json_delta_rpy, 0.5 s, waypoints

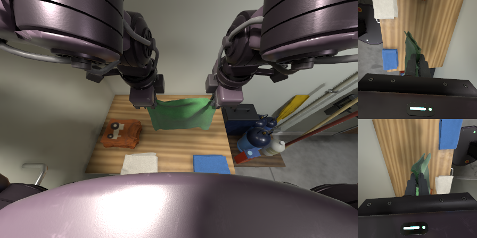R 369 -112 947, 26 0 -97, -97 0 -26, 5. L 369 80 946, 26 0 -97, 97 0 26, 6. Base. Head 0 58. Camera 124 -1 1235, 53 0 -85, 0 -100 0

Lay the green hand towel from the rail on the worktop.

{"right": {"position": {"x": 0.0, "y": 0.1, "z": 0.1}, "rotation": {"roll": 0.0, "pitch": 0.0, "yaw": -0.2}, "grip": 0.00}, "left": {"position": {"x": 0.0, "y": 0.2, "z": 0.0}}, "base": {"forward": -1.7, "left": -0.3, "turn_left": -3.4}}
